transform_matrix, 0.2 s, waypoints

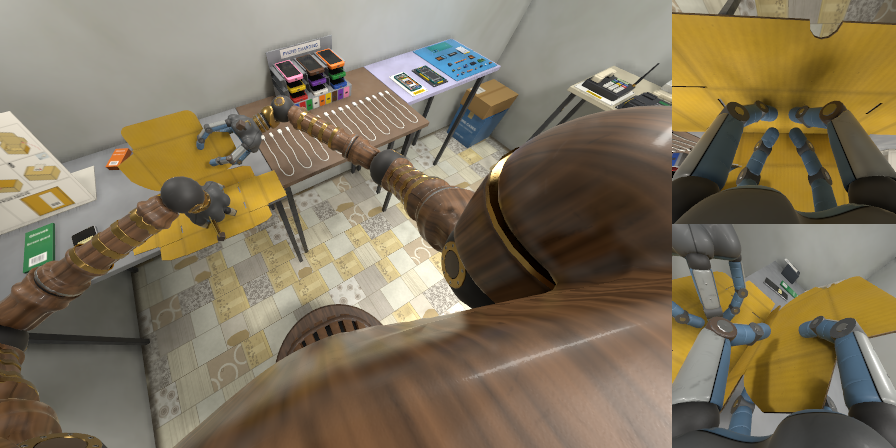R 787 90 953, -6 97 -25, 100 5 -6, 60, tips 0 -40 179, 42 1 180, 0 40 179, -36 -1 178. L 657 150 849, 52 3 -86, -64 67 -37, 29, tips 0 23 178, 25 -1 179, 0 -25 179, -25 0 179. Base. Head -26 61. Camera 93 -29 1497, 43 -22 -87, -44 -90 0
right matrix: 0.048 0.997 -0.063 0.787 0.255 0.048 0.966 0.090 0.966 -0.063 -0.252 0.953; gripper: 0.060; thumb: 0.000 -0.040 0.179; index: 0.042 0.001 0.180; middle: 0.000 0.040 0.179; ring: -0.036 -0.001 0.178
left matrix: -0.567 -0.643 0.515 0.657 -0.740 0.672 0.025 0.150 -0.362 -0.367 -0.857 0.849; gripper: 0.029; thumb: 0.000 0.023 0.178; index: 0.025 -0.001 0.179; middle: 0.000 -0.025 0.179; ring: -0.025 0.000 0.179
base: 0.000 0.000 0.000
head: -0.460 1.062

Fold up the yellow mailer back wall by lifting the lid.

right matrix: 0.064 0.996 -0.067 0.786 0.259 0.048 0.965 0.090 0.964 -0.079 -0.254 0.949; gripper: 0.059; index: 0.034 0.005 0.177; middle: 0.000 0.039 0.178; ring: -0.041 -0.013 0.178
left matrix: -0.565 -0.642 0.518 0.659 -0.739 0.673 0.026 0.151 -0.365 -0.368 -0.855 0.835; gripper: 0.044; thumb: 0.000 0.038 0.184; index: 0.043 0.006 0.185
